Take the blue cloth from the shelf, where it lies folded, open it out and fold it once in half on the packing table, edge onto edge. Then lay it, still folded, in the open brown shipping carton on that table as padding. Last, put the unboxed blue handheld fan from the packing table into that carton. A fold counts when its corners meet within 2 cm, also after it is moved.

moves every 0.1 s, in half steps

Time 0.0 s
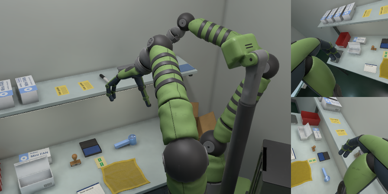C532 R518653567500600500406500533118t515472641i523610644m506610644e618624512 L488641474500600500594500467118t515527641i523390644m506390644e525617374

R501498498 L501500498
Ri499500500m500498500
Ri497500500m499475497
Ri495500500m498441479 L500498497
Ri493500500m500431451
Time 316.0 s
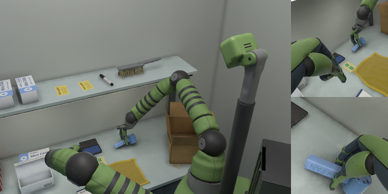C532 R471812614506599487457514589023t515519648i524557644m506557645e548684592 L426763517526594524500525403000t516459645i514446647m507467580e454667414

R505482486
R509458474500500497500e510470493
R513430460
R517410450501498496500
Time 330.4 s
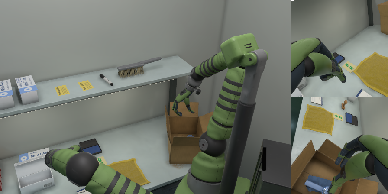C532 R560735591528596507404528502052t515507646i523575644m506574644e601619520 L426763517526594524500525403000t516459645i514446647m507467580e454667414

R500494497
hold
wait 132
Lt497508500i500499500
Lt497517501i500491500
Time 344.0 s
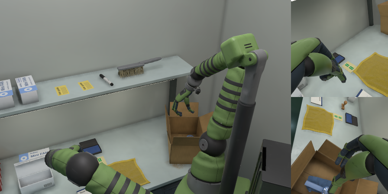C532 R560735591528596506404528502052t515507646i523575644m506574644e601619520 L426763517526594524500525403000t516459645i514446647m507467580e454667414

Lt497525501i500484500
Lt497525500i500484499m500499501
hold
Li500497499
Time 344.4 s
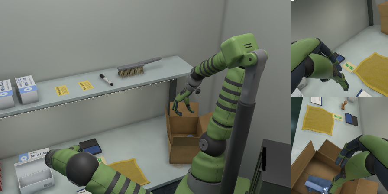C532 R560735591528596506404528502052t515507646i523575644m506574644e601619520 L426763517526594524500525403014t515478647i514429646m507469581e454667414

Li501501500m500497501
Li501502499
Lt498507498
Li500502499m500498501
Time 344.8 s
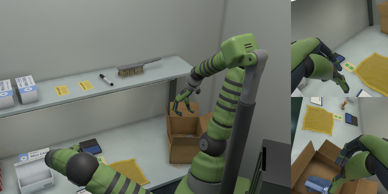C532 R560735591528596506404528502052t515507646i523575644m506574644e601619520 L426763517526594524500525403017t515481647i515431645m506468582e454667414

hold
Lt499507497
Li500501500m499498501
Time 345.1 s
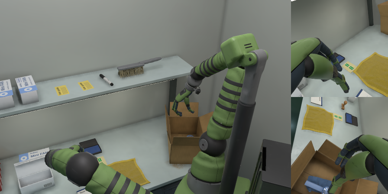C532 R560735591528596506404528502052t515507646i523575644m506574644e601619520 L426763517526594524500525403015t515480647i515432645m506468582e454667414

hold
hold
hold
hold
hold
Li500501499
hold
Lt498509497
hold
hold
hold
Lm500499500
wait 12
Lm500500499
hold
hold
Lt498509498
hold
hold
hold
Li500501500
hold
hold
Lm500499500
done
